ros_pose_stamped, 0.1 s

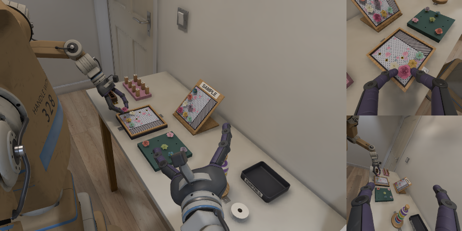R 350 -232 373, 35 93 -7, 86 -29 43, 126, tips 0 -74 146, 0 74 147. L 334 352 62, 50 -41 -77, -63 -77 0, 26, tips 0 22 146, 0 -21 146. Base. Camera 157 -562 718, 33 73 -60, 92 -38 5
right_pose: {position: {x: 0.3496, y: -0.2324, z: 0.3725}, orientation: {x: -0.494, y: -0.540, z: -0.632, w: 0.255}}
right_gripper: {position: 0.1261}
right_thumb: {thumb_x: 0.0000, thumb_y: -0.0744, thumb_z: 0.1461}
right_index: {index_x: 0.0000, index_y: 0.0736, index_z: 0.1467}
left_pose: {position: {x: 0.3343, y: 0.3517, z: 0.0616}, orientation: {x: 0.885, y: -0.316, z: 0.322, w: 0.117}}
left_gripper: {position: 0.0264}
left_thumb: {thumb_x: 0.0000, thumb_y: 0.0216, thumb_z: 0.1456}
left_index: {index_x: 0.0000, index_y: -0.0214, index_z: 0.1465}
base: {forward: 0.0000, left: 0.0000, turn_left: 0.000}

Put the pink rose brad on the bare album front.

right_pose: {position: {x: 0.3497, y: -0.2325, z: 0.3725}, orientation: {x: -0.494, y: -0.540, z: -0.632, w: 0.255}}
left_pose: {position: {x: 0.3340, y: 0.3536, z: 0.0472}, orientation: {x: 0.886, y: -0.315, z: 0.321, w: 0.114}}
left_gripper: {position: 0.0118}
left_thumb: {thumb_x: 0.0000, thumb_y: 0.0190, thumb_z: 0.1449}
left_index: {index_x: 0.0000, index_y: -0.0179, index_z: 0.1456}
base: {forward: 0.0002, left: -0.0001, turn_left: 0.000}
